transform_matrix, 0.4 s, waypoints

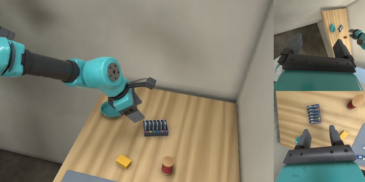R 849 -69 145, 53 2 -85, -10 -99 -8, 56. L 438 285 245, 81 6 -58, 42 -75 51, 94. Camera 696 -694 753, 18 75 -64, 98 -21 3
right matrix: 0.843 -0.105 0.527 0.849 -0.134 -0.991 0.017 -0.069 0.521 -0.084 -0.849 0.145; gripper: 0.056
left matrix: 0.410 0.420 0.810 0.438 0.656 -0.752 0.057 0.285 0.633 0.508 -0.584 0.245; gripper: 0.094

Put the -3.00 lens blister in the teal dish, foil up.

right matrix: 0.772 -0.138 0.620 0.912 -0.108 -0.990 -0.086 -0.034 0.626 0.000 -0.780 0.075
left matrix: 0.411 0.419 0.810 0.438 0.656 -0.752 0.056 0.285 0.633 0.508 -0.584 0.245
